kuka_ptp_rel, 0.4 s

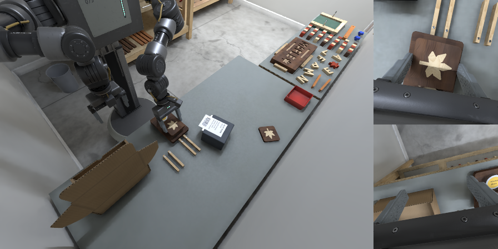R joints 112 37 -109 114 -78 13 165, 487 -259 1030, 0 0 -100, 0 100 0, 110. L joints 93 -18 -113 52 -65 -6 -17, 644 -83 924, 40 -1 -91, 0 -100 0, 83. Torso joints 760. Base. Camera 973 -359 1594, -35 41 -84, 71 70 4

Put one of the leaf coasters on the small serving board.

R: PTP_REL {A1 -0.04, A2 -0.05, A3 -0.03, A4 -0.16, A5 0.01, A6 0.02, A7 -0.12}
L: PTP_REL {A1 -1.71, A2 -0.86, A3 -1.05, A4 -2.23, A5 1.04, A6 -0.01, A7 -0.92}
L: GRIP(72.8)
